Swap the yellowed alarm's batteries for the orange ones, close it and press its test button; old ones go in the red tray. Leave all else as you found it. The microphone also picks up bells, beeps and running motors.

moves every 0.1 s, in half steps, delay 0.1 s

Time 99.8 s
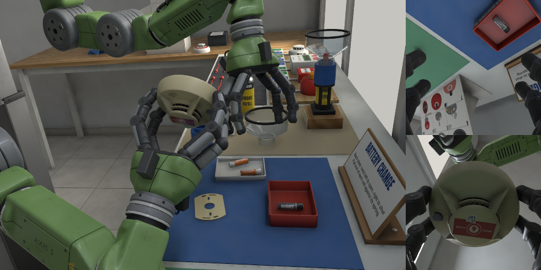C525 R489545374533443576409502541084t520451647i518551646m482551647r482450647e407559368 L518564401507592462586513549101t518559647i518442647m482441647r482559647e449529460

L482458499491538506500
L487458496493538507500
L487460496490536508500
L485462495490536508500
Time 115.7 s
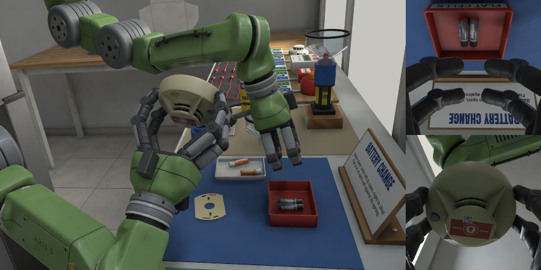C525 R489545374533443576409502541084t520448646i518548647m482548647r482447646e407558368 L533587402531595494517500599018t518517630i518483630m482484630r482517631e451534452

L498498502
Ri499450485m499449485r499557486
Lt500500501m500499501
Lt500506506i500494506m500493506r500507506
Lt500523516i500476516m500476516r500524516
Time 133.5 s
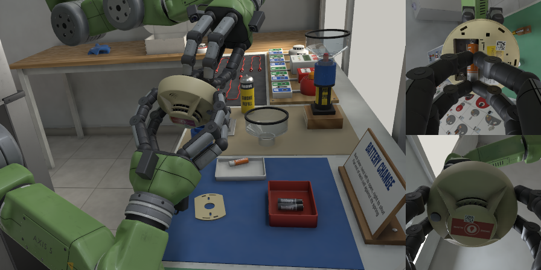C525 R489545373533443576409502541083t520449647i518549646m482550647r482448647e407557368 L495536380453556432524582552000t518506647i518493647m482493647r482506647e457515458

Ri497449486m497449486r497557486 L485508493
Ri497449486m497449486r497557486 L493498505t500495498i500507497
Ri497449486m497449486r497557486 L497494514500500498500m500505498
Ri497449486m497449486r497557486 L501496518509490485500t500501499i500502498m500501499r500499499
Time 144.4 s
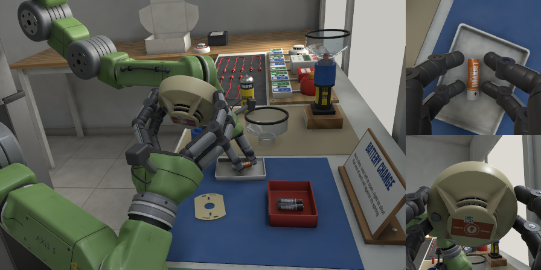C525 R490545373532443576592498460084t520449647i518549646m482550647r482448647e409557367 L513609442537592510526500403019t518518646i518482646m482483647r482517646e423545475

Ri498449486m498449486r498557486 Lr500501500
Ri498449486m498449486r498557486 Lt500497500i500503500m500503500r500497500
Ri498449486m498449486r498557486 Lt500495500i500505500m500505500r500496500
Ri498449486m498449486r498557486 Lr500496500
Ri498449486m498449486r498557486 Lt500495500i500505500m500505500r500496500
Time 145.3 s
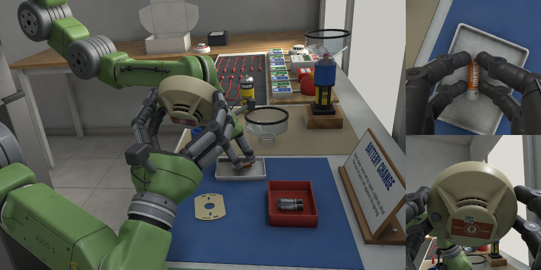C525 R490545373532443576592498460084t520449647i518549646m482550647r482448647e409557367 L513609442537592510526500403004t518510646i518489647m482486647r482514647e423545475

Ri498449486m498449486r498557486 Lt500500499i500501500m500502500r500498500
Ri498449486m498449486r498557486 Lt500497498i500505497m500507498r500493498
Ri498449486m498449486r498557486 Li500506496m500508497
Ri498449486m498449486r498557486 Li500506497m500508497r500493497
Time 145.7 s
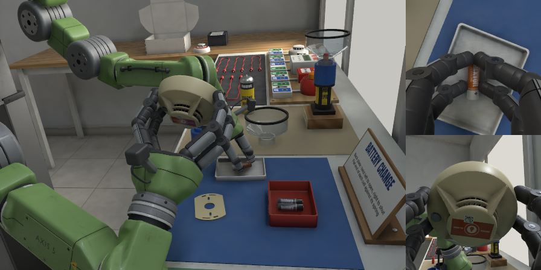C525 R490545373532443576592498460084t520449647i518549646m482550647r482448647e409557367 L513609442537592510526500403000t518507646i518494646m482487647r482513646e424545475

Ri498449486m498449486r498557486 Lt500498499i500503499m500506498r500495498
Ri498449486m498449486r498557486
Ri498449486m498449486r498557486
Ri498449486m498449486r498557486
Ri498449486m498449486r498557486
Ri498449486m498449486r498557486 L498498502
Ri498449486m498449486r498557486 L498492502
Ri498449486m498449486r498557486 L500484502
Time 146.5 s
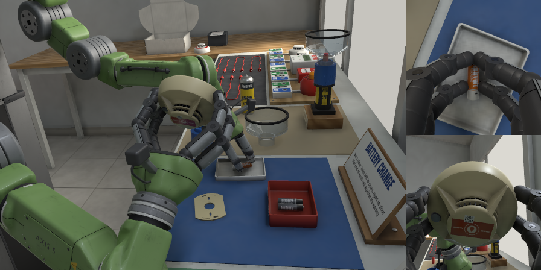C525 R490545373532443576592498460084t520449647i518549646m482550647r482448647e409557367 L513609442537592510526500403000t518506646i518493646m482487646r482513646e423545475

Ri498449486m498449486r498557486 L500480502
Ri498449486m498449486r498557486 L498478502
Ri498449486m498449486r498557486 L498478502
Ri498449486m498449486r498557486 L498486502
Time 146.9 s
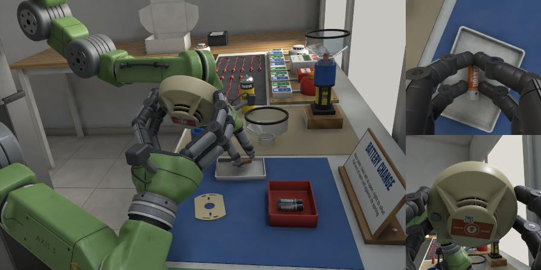C525 R490545373532443576592498460084t520449647i518549646m482550647r482448647e409557367 L513606442537592510526500403000t518506646i518493646m482487646r482513646e423544475

Ri498449486m498449486r498557486
Ri498449486m498449486r497557486
Ri498449486m497449486r497557486
Ri497449486m497449486r497557486 L500494500502502500500
Ri497449486m497449486r497557486 L500480500506514501500
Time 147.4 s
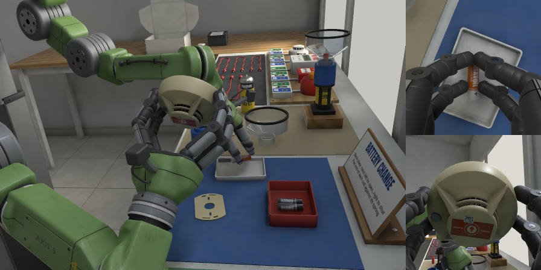C525 R490545373532443576592498460084t520449647i518549646m482550647r482448647e409557367 L513603442537592510525500403000t518506646i518493646m482487646r482513646e423543475

Ri497449486m497449486r497557486 L498462500512532502500
Ri497449486m497449486r497557486 L496440497519554506500
Ri497449486m497449486r497557486 L494428491521568510500
Rt500536495i497449486m497449486r497557486 L492432478512572514500
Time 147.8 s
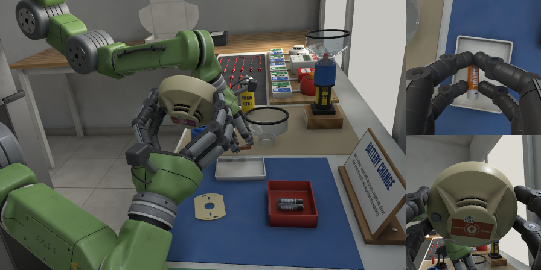C525 R490545373532443576592498460084t520449647i518549646m482550647r482448647e409557367 L513594441537592509495511401000t518506646i518493646m482487646r482513646e423541475

Ri497449486m497449486r497557486 L489442470505570515500
Ri497449486m497449486r497557486 L488446465501570514500
Ri497449486m497449486r497557486 L486446463497570514500
Ri497449486m497449486r497557486e500498498 L486446465496570509500e526494491
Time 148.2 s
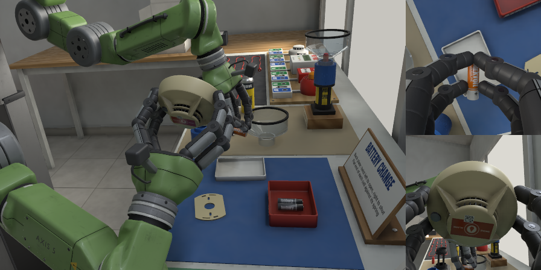C525 R490545373532443576592498460083t520449647i518549646m482549647r482448647e409557367 L511581434529596494443512418000t518506646i518493646m482487646r482513646e426536474

Ri498449486m498449486r497557486 L486446465495570507500e528496489
Ri498449486m498449486r498557486 L486446465491570504500e530486489
Ri498449486m498449486r498557486 L488446463489570502500
Ri498449486m498449486r498557486 L488448463488570500500
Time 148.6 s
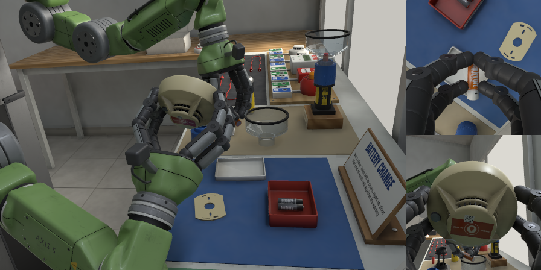C525 R490545373532443576592498460083t520449647i518549646m482549647r482448647e409556367 L508569425517596477409506458000t518506646i518493646m482487646r482513646e431534472

Ri498449486m498449486r498557486 L488448465487568496500e530484491
Ri498449486m498449486r498557486e505496497 L488454467483568493500e526494492
Ri498449486m498449486r498557486 L487462469482568489500
Ri498449486m498449486r498557486 L489466470480566486500
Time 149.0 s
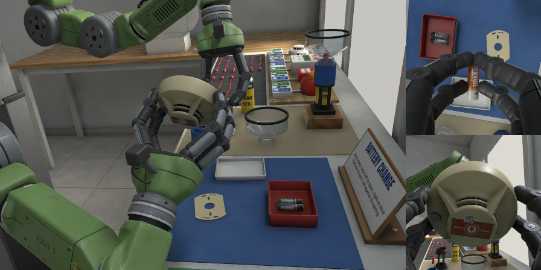C525 R490545373532443576592498460083t520449647i518549646m482549647r482448647e409556367 L505558416505592461401509509000t518506646i518493646m482487646r482513646e436531471

Ri498449486m498449486r498557486 L487468471479564484500
Ri498449486m498449486r498557486 L487468471475562481500
Ri498449486m498449486r498557486 L489470472473562479500
Ri498449486m498449486r498557486 L489468470472560477500
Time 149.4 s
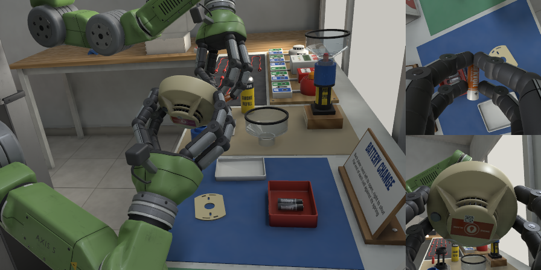C525 R490545373532443576592498460083t520449647i518549646m482549647r482448647e409556367 L503552409495584446419527551000t518506646i518493646m482487646r482513646e440530470

Ri498449486m498449486r498557486 L489470470470558474500
Rt498536495i498449486m498449486r498557486 L489470472467556472500
Ri498449486m498449486r498557486 L487468471465554469500
Ri498449486m498449486r498557486 L487468471465552467500e519514493
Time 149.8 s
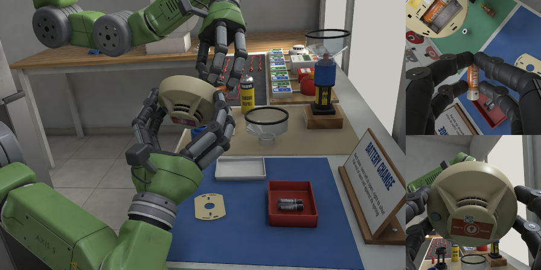C525 R490545373532443576592498460084t520449647i518549646m482550647r482448647e409556367 L500545402484572433455555570000t518506646i518493646m482487646r482513646e444531470

Ri498449486m498449486r498557486e504498499 L487472469466550465500e522516492
Ri498449486m498449486r498557486 L484480465465550459500
Ri498449486m498449486r498557486 L481490462467546457500
Ri498449486m498449486r498557486 L477504467478534464500
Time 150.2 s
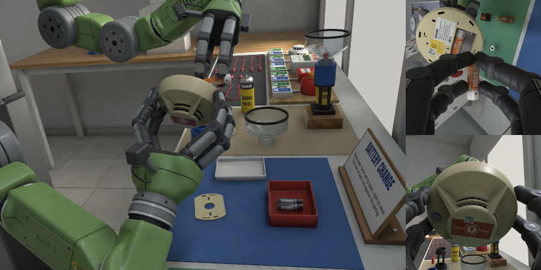C525 R490544373532443576592498460084t520449647i518549646m482550647r482448647e409556367 L498539395476561424495577563000t518506646i518493646m482487646r482513646e448534468

Ri498449486m498449486r498557486 L480510476487522473500
Ri498449486m498449486r498557486 L488508490494512487500
Ri498449486m498449486r498557486 L496502499499504496500
Ri498449486m498449486r498557486
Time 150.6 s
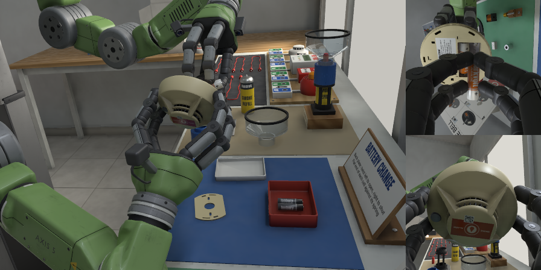C525 R490545373532443576592498460084t520449647i518549646m482550647r482448647e409556367 L494541389474557422523582553000t518506646i518493646m482487646r482513646e447537466

Ri498449486m498449486r498557486
Ri498449486m498449486r498557486 L498498502
Ri498449486m498449486r498557486
Ri498449486m498449486r498557486 L494502497500498500500
Ri498449486m498449486r498557486 L491508492498494502500
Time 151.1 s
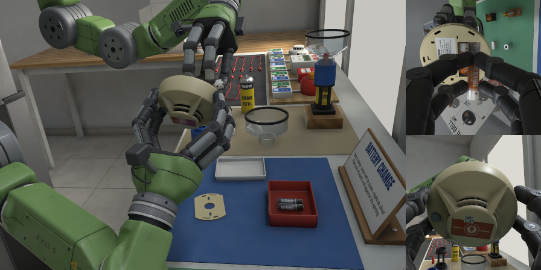C525 R490545373532443576592498460084t520449647i518549646m482550647r482448647e409556367 L495541389474557422523582553000t518506646i518493646m482487646r482513646e447537466

Ri498449486m498449486r498557486 L488514488
Ri498449486m498449486r498557486 L486514485
Ri498449486m498449486r498557486 L488512486
Ri498449486m498449486r498557486 L490508490
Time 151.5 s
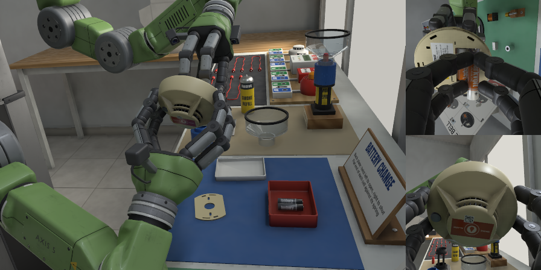C525 R490545373532443576592498460084t520449647i518549646m482550647r482448647e409556367 L492544386475556421521582553000t518506646i518493646m482487646r482513646e445540466

Ri498449486m498449486r498557486 L491506494500502502500
Ri498449486m498449486r498557486 L492504497501504504500
Ri498449486m498449486r498557486 L494500499502504502500
Ri498449486m498449486r498557486
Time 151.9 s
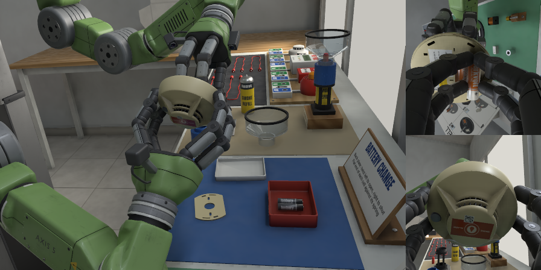C525 R490545373532443576592498460084t520449647i518549646m482550647r482448647e409556367 L491545384473556422520583553000t518506646i518493646m482487646r482513646e444540465

Ri498449486m498449486r498557486
Ri498449486m498449486r498557486
Ri498449486m498449486r498557486
Ri498449486m498449486r498557486 Lt500499500i500502499m500505499r500496499
Ri498449486m498449486r498557486 Lt500504501i500496500m500501500r500500499
Ri498449486m498449486r498557486 Lt500509501i500491501m500497500r500503500
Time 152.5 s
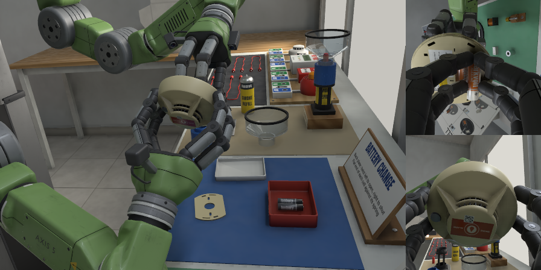C525 R490545373532443576592498460084t520449647i518549646m482549647r482448647e409556367 L491545384473557422521582553000t518507646i518493646m482487647r482513646e445540465

Ri498449486m498449486r498557486 Lt500510501i500490501m500495500r500504501
Ri498449486m498449486r498557486 Lt500508500r500503501
Ri498449486m498449486r498557486 Lt500505500i500495500r500502500
Ri498449486m498449486r498557486 Lt500501500i500496501m500499500
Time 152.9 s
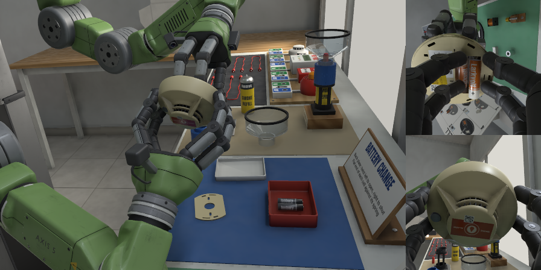C525 R490545373532443576592498460084t520449647i518549646m482550647r482448647e409556367 L491545384472557422521582553017t518517647i518485646m482483647r482517647e445540465

Ri498449486m498449486r498557486
Ri498449486m498449486r498557486 L505498505500504502500i500497501
Ri498449486m498449486r498557486 L515494509501508504500t500499500i500498500m500501500
Ri498449486m498449486r498557486 L523490510503514507500t500494500i500505500m500506500r500495500
Ri498449486m498449486r498557486 L526486511504518511500
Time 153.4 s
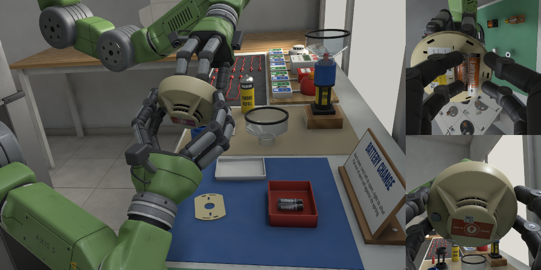C525 R490545373532443576592498460084t520449647i518549646m482550647r482448647e409556367 L492545385469556423521583552020t518518647i518481647m482482647r482518646e447538465

Ri498449486m498449486r498557486 L525488509506518511500t500494500i500505500m500506500r500495500
Ri498449486m498449486r498557486 L520492504504516509500t500494500i500506500m500506500r500495500
Ri498449486m498449486r498557486 L510496500503510507500t500494500i500506500m500506500r500495500
Ri498449486m498449486r498557486 L502498498t500494500i500506500m500506500r500495500
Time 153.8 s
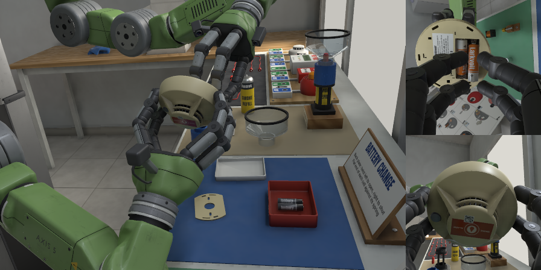C525 R490545373532443576592498460084t520449647i518549646m482550647r482448647e409556367 L498543386455555430521583552006t518510647i518488647m482489647r482512647e458529461

Ri498449486m498449486r498557486 L494502497i500506500r500495500
Ri498449486m498449486r498557486 L489504496t500499499i500503499m500502499r500497499
Ri498449486m498449486r498557486 L487506494t500495498i500508497m500507497r500494498
Ri498449486m498449486r498557486 L487508494
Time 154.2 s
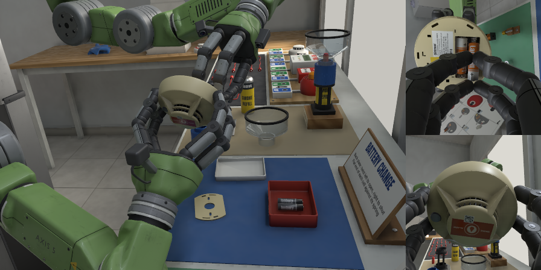C525 R490545373532443576592498460084t520449647i518549646m482550647r482448647e409556367 L497543385453555431521583552000t518506647i518492648m482494647r482508647e459528460

Ri498449486m498449486r498557486 L487508494t500494498m500507497
Ri498449486m498449486r498557486 L485510491r500494498
Ri498449486m498449486r498557486 L488504498
Ri498449486m498450486r498557486 L493498507t500496498i500506497
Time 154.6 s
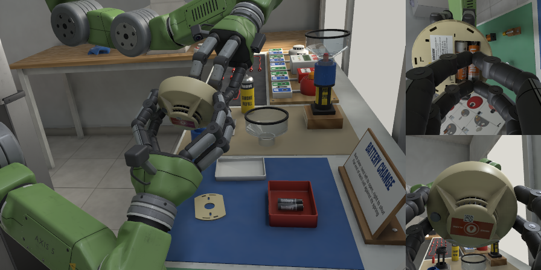C525 R489545373532444576592498460084t520449647i518549646m482549647r482448646e409556367 L496545384454555431521583552000t518505647i518493647m482494647r482507647e457530460

Ri498449486m498450486r498557486 L499496516506496491500t500498498i500504497m500505498r500496498
Ri498449486m498449486r498557486 L501500518516486479500t500505499i500497499m500498499r500503499
Ri498449486m498449486r498557486 L501500516524492480500t500512500i500491500m500490500r500509500
Ri498449486m498449486r498557486 L504500511528512489500t500512500i500490500m500488500r500510500
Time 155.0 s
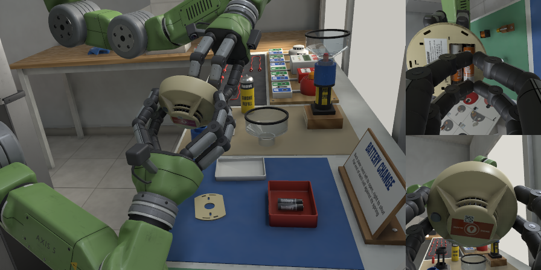C525 R490545373532443576592498460084t520449647i518549646m482550647r482448647e409556367 L496545386461562432524578558000t518506646i518492646m482494647r482508646e454531461

Ri498449486m498449486r498557486 L502504498525518496500
Ri498449486m498449486r498557486 L496510487
Ri498449486m498449486r498557486 L491512484i500499500
Ri498449486m498449486r498557486 L486512485
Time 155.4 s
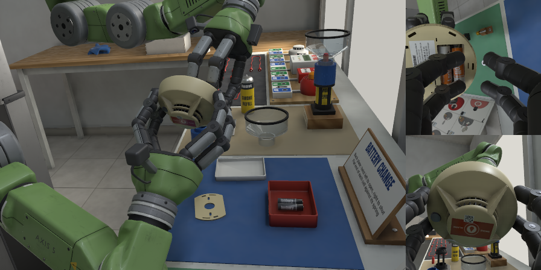C525 R490545373532443576592498460084t520449647i518549646m482550647r482448647e409556367 L496547386460574446532567567019t518518646i518483646m482485646r482517646e457524456

Ri498449486m498449486r498557486 L484512485t500499500
Ri498449486m498449486r498557486 L484510485m500494503
Ri498449486m498449486r498557486 L488508490m500492503
R501494506i498449486m498449486r498557486 L489506496m500489505
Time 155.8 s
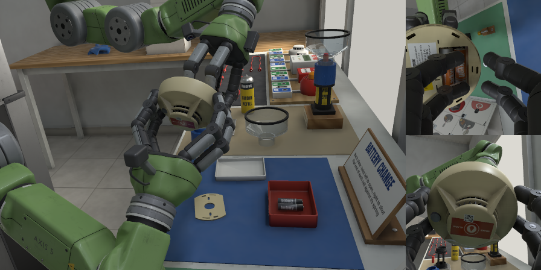C525 R489545373533444576591498460084t520449647i518549646m482550646r482448646e408556367 L494549383460574446532566567019t518517646i518483646m482489643r482518646e456526455

Ri498449486m498449486r498557486 L485502505m500487505
Ri498449486m498449486r498557486 L477498516m500485506
Ri498449486m498450486r498557486 L480492523498500502500m500484506
Ri498451486m498452486r498558485 L486486524495498503500m500484506
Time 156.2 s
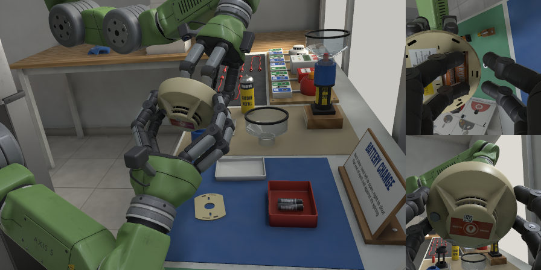C525 R489545373532444576592499460084t520448647i518547646m482548646r482447647e408556367 L493549384461574446532566568019t518517646i518482647m482488644r482518646e454527456

Rt498537494i500449486m500449487r500557486 L496482522487492502500m500486504
L505480519480486500500m500496501
L507478516474482499500m500506498
L506478511470480499500m500509497
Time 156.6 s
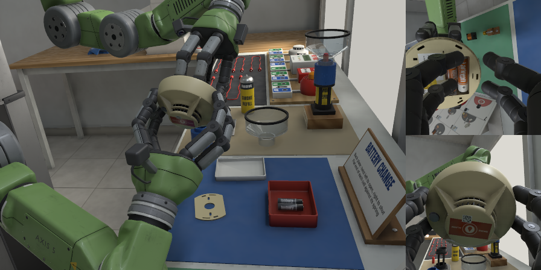C525 R490545373532443576592498460084t519448647i518547646m482548646r482446647e409556367 L492545388464569437527572564019t518517646i518482647m482473650r482518646e450530461

L503484509478486498500
L499494504490494500500
hold
hold
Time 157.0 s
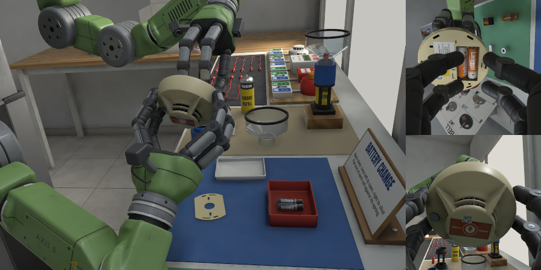C525 R490545374532443576592498460084t519448647i518547647m482548646r482447647e409556367 L493542389472558424522581554019t518517646i518482647m482482647r482518646e446536466

L499498504500502498500t500501500i500499500r500501500
L506492521497506491500t500507500i500494500m500494500r500506500e508502503
R497496504502500500500 L511486539495512485500t500512500i500488500m500488500r500512500e512502510
R499496508507506505500 L515484550491516480500t500516500i500484500m500484500r500516500
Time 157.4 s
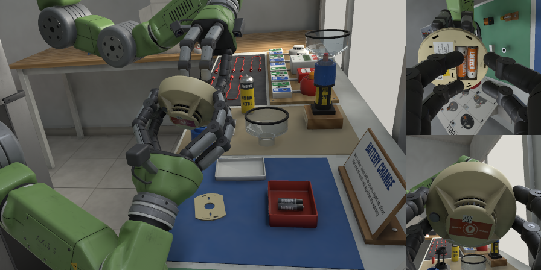C525 R490545373532443576592498460084t519448647i518547647m482548646r482447647e409556367 L494541391472559424525581553022t518519646i518481647m482481647r482519646e447537467

R498494510512514512500 L518486556492518478500t500517500i500482500m500482500r500518500
R497492514518522522500 L512502557496518475500t500517500i500482500m500482500r500518500
R499490516525528529500 L503516553499518469500t500517500i500482500m500482500r500518500
R497494516529532530500 L496530546501518470500t500517500i500482500m500482500r500518500
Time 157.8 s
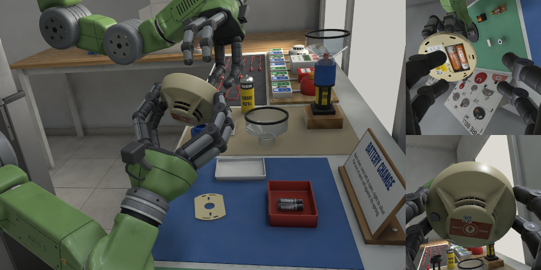C525 R490544375544441568587510452084t519448647i518548647m482549646r482447647e400561374 L498540402472560425544578545063t518540647i518461647m482461647r482539647e448536471

R497500516531532528500 L492540541505516470500t500513500i500486500m500486500r500514500
R499508516533532528500t499536494m499448486r499556486 L491544539507514471500m500492499
R501514514534532526500 L491546537507516473500
R501520514534532525500 L491544537507518473500
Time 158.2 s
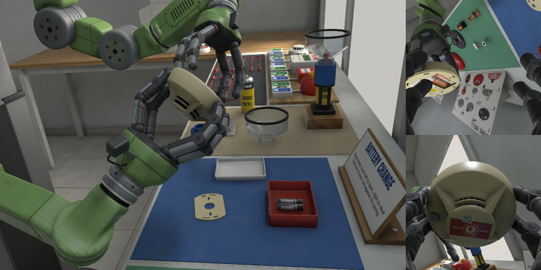C525 R491544377570442541568540439084t519448647i518548647m482549646r482447647e380565388 L497548412478568430566563540099t518558647i518442647m482442647r482558647e444541474

R501524516534532525500 L491544537509518473500m500499500
R501528516533532522500 L489542537509516473500
R501532516533532520500 L490540535509516475500
R501536516531530518500 L490538533508516477500
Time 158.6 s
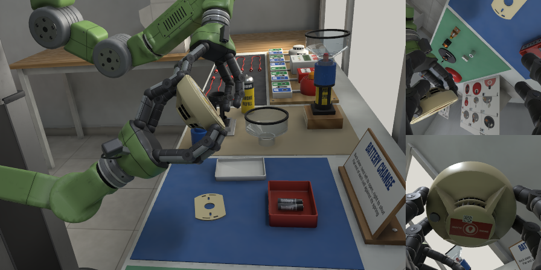C525 R492548379585449512547564439083t519448647i518548647m482549646r482447647e365565393 L495557419483574435581548534101t518559647i518442647m482441647r482558647e438546476

R503538517527528517500e485500491 L492536531508516479500e474508508
R505536517527528517500 L493536529508516481500e474506508
R505532517532530516500 L492540533510518479500
R505530515534534516500 L492542535510520477500
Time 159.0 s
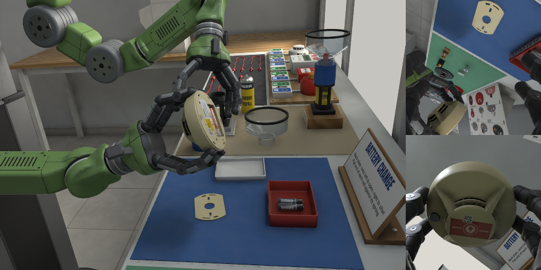C525 R493556381590461482525581447083t519448647i518548647m482549646r482447647e362564390 L494566427489580442591532526101t518559647i518442647m482441647r482559647e432549478

R506526513534536516500 L489544537510520477500
R505520515534536516500 L489542537512520478500
R505520517535534519500 L489542537512522478500
R505520517537530521500 L492540535512520480500
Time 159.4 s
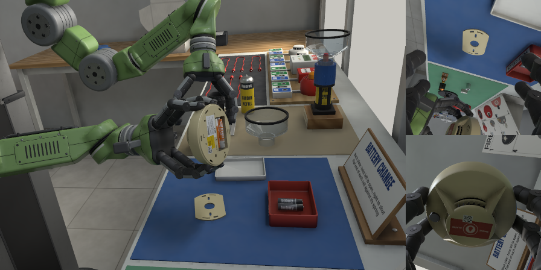C525 R495564384584482449501595469083t519448647i518548647m482549646r482447647e371563390 L492577436496587450599512512101t518559647i518442647m482441647r482559647e426555480

R501524518540520524500 L493530527509516483500
R496526520544510526500 L495518515506510489500
R494526521544506528500i499448485m499448485r499556486 L495506505
R494526519544504528500i499448485m499448485r499556486
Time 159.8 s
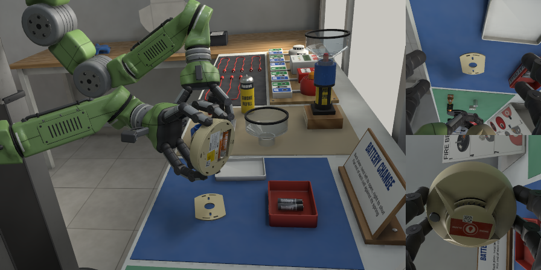C525 R495570388575515436480598500083t519448647i518548647m482549646r482447647e379561394 L491584442501590456600499500101t518559647i518442647m482441647r482559647e421559481

R494526519544506528500i499449485m499448485r499556486 L498498500502500500500
R494526519544508528500i499449485m499448485r499556486
R496528520544508528500i499449485m499448485r499556486
R496528520541510530500i499448485m499448486r499556486
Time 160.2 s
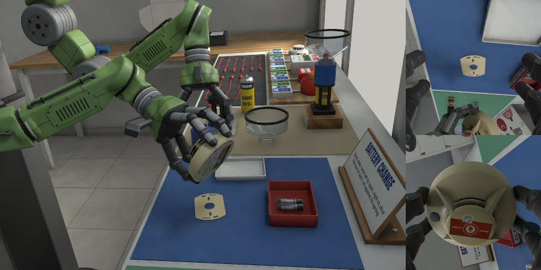C525 R494578393565551443460586532083t519448647i518548647m482549646r482447647e384558396 L491584442501590457600499500101t518559647i518442647m482441647r482559647e421559481

R496526520541510530500i499448485m499448486r499556486
R496528520541512530500i499449485m499448485r499556486
R496528520539514531500i499449485m499448485r499556486
R496528520539514533500i499448485m499448485r498556486
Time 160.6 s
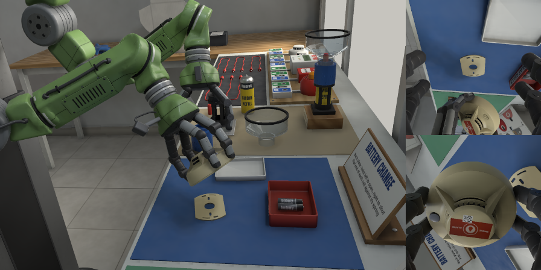C525 R493586398546579459447561559083t519448647i518548647m482549646r482447647e394554398 L491584442501590457600499500101t518559647i518442647m482441647r482559647e421559481

R497530518537514533500i498448485m498448485r498556486
R499530518537514533500i498448485m498448485r498556486
R497530518537514533500i498448485m498448486r498556486
R497526516533514532500i498448485m498448486r498556486
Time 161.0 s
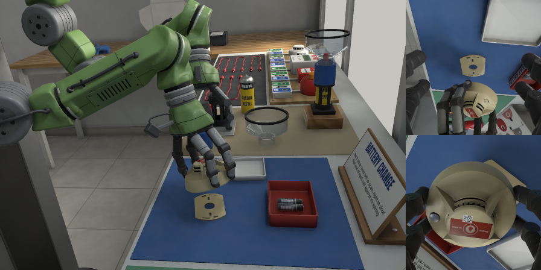C525 R492593403520596481443527578083t519448647i518548647m482549646r482447647e406550398 L491584442501590457600499500101t518559647i518442647m482441647r482559647e421559481

R498518512524510525500i498448485m498448485r498556486
R497510508516506515500t500536494i498448485m498448485r498556486
R495504503i498448485m498448485r498556486
R496500501502502500500i498448485m498448485r498556486
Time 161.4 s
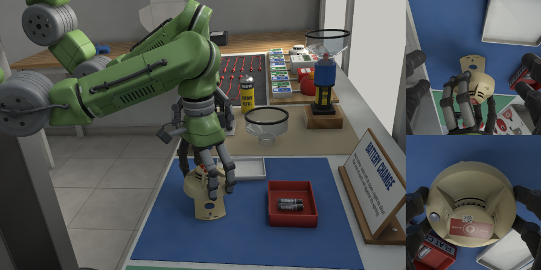C525 R491598406499600499447501585083t520448647i518548647m482549646r482447647e415546397 L491584442501590457600499500101t518559647i518442647m482441647r482559647e421559481

R496498499i498449486m498448486r498556486
Ri498449486m498448486r498556486
Ri498448485m498448485r498556486 L498500500
Ri498448485m498448485r498556486
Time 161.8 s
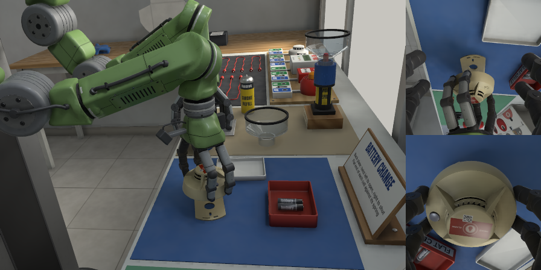C525 R491598407499600500448500585083t520448647i518548647m482548646r482447647e416546397 L491584442501590457600499500101t518559647i518442647m482441647r482559647e421559481

R498500498i498448485m498448485r498556486
R498500498i498448485m498448485r498556486
Ri498448485m498448485r498556486
Ri498448485m498448485r498556486
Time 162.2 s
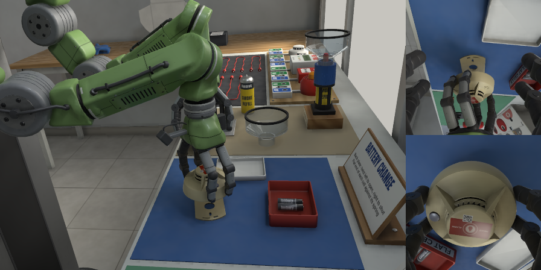C525 R491599406499600500447500585083t520448647i518548647m482548646r482447647e416546397 L491584442501590457600499500101t518559647i518442647m482441647r482559647e421559481

Ri498448485m498448485r498556486
Ri498448485m498448485r498556486
R498506500i498448485m498448485r498556486
R498518500i498448485m498448485r498556486
R496528499498500500500i499448485m499448485r498556486
